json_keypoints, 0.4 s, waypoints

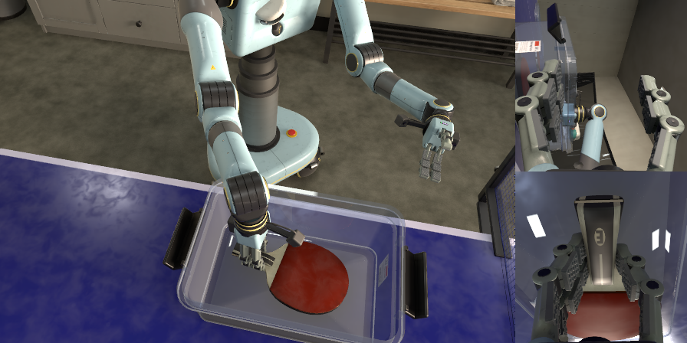R 699 -458 24, 10 5 -99, -57 82 -2, 24. L 772 -35 145, 58 -76 28, -11 27 96, 70. Camera 1048 -696 885, -51 34 -79, 55 84 1
{"right": {"points": [686.9, -464.5, 143.2, 711.8, -476.6, 24.4, 686.5, -440.2, 23.6]}, "left": {"points": [701.9, 56.5, 112.3, 766.9, -23.2, 188.8, 776.5, -47.3, 102.2]}}

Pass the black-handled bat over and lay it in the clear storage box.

{"right": {"points": [686.6, -466.3, 140.8, 705.3, -467.5, 21.9, 693.7, -450.7, 21.6]}, "left": {"points": [701.0, 55.2, 112.1, 766.4, -23.9, 188.9, 776.4, -48.0, 102.4]}}
